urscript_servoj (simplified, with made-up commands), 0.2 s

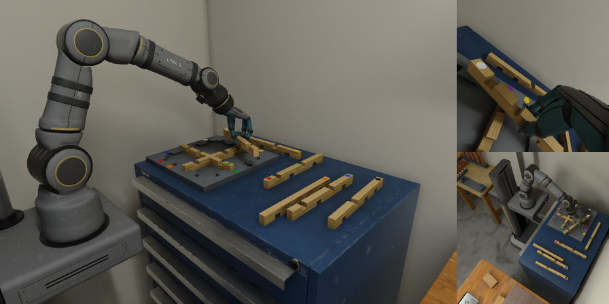R joints -7 14 -12 103 -15 28 27, 550 -47 71, -1 -1 -100, 94 -33 0, 10, tips 13 27 106, 18 51 107, 3 50 107. Torso joints 575. Base. Camera -91 -718 390, 62 70 -36, 74 -67 -3
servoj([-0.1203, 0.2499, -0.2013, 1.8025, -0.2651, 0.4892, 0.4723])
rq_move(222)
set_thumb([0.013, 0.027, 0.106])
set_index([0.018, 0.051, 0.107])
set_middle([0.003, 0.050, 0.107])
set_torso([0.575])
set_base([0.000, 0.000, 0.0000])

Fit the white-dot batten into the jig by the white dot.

servoj([-0.0096, 0.3049, -0.0243, 1.7504, -0.0670, 0.4520, 0.1150])
rq_move(255)
set_thumb([0.014, 0.051, 0.098])
set_index([0.017, 0.039, 0.103])
set_middle([0.004, 0.038, 0.100])
set_base([0.000, 0.000, 0.0001])
